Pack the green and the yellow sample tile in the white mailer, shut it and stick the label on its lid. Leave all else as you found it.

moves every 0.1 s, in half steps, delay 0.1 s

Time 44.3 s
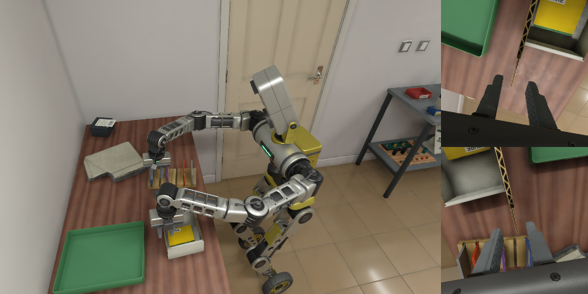C540 R435732467489599498404489473032e477696528 L456731395489599497595511530032e533692393

R496534500498500501500 L499534498
R498544501499500498500 L500544500
R504542503500500496500 L503544501501498497500
R508536502500500496500 L507538501502498495500
R508528502502500495500 L510530501502500492500
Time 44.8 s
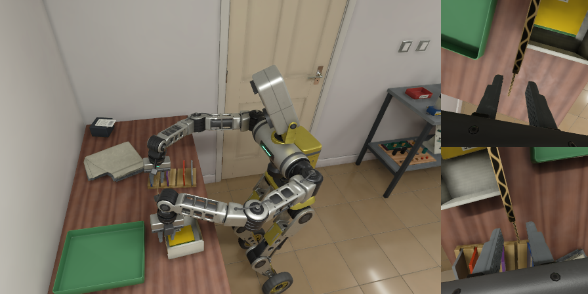C540 R435740467490599497404490473032e476700530 L456740395490599497595511530032e533696392

R505516502 L508516502
hold
hold
R500500500500500500468 L500500500500500500468
hold
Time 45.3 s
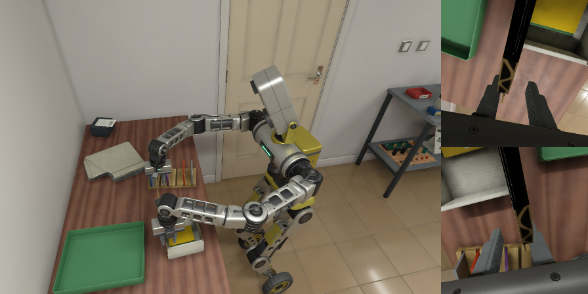C540 R436744468493600498404492473032e476702530 L458744395493600498595507530032e533698392

hold
hold
R503500501500502500500 L500500500500498500500
R503500501499508498500 L503500501500492500500
R505500502497516499500 L506500503500484500500
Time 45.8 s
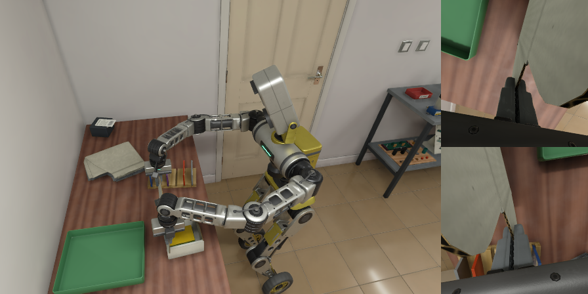C540 R437744468493600498404493474002e476702530 L458744395493600498595507531002e533698392

R510500501497528499500 L509500504503474501500
R514500501497536499500 L512502505503466501500
R514500501497538499500 L513502507503462501500
R515500498497538499500 L514502508503460501500
R515500498497540499500 L512502509503460501500
